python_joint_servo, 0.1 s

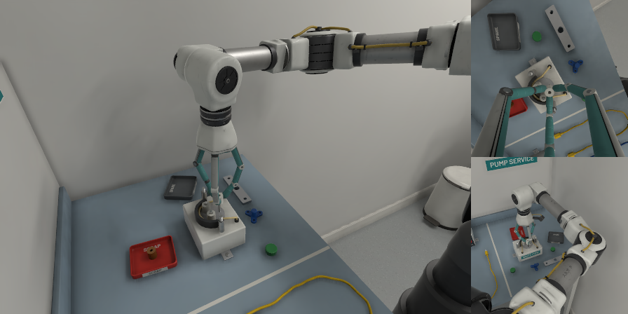R joints 80 16 -81 81 -103 95 74, 529 52 115, 2 -2 -100, -98 17 -3, 15, tips 0 -14 199, 12 7 199, -12 7 199. Torso joints 442. Base. Camera 296 476 550, 34 -76 -56, -91 -41 0
arm.servo_j([1.393, 0.271, -1.409, 1.416, -1.799, 1.664, 1.293])
arm.gripper.move(0.015)
arm.move_thumb(0.000, -0.014, 0.199)
arm.move_index(0.012, 0.007, 0.199)
arm.move_middle(-0.012, 0.007, 0.199)
torso.move(0.442)
base.move(0.000, 0.000, 0.000)

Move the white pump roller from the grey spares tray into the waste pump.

arm.servo_j([1.384, 0.272, -1.415, 1.417, -1.806, 1.655, 1.292])
arm.gripper.move(0.001)
arm.move_thumb(0.000, -0.007, 0.197)
arm.move_index(0.003, 0.002, 0.196)
arm.move_middle(-0.003, 0.001, 0.196)
